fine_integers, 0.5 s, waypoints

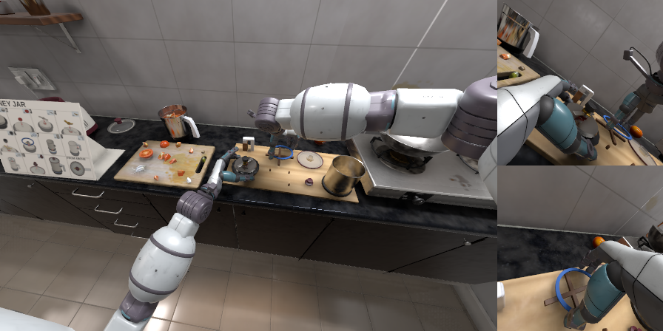R 787 -34 50, -1 0 -100, 71 -70 -1, 99, tips 22 1 154, 34 121 155, 9 119 154. L 663 110 41, 55 -77 -31, -83 -54 -13, 118, tips 24 -3 155, 38 -152 142, 7 -131 154. Base. Head 10 47. Camera 213 13 546, 67 12 -73, 17 -99 0
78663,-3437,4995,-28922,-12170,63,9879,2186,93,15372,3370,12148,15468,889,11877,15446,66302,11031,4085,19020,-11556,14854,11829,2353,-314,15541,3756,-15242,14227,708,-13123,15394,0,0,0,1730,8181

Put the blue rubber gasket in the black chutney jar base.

76977,-1077,13331,-28984,-12049,5,9792,2173,176,15380,3376,12155,15465,892,11906,15481,66328,11061,4035,19024,-11531,14829,10335,2086,-2822,15547,3749,-15248,14223,744,-10703,15492,-16,14,-1,1726,8173
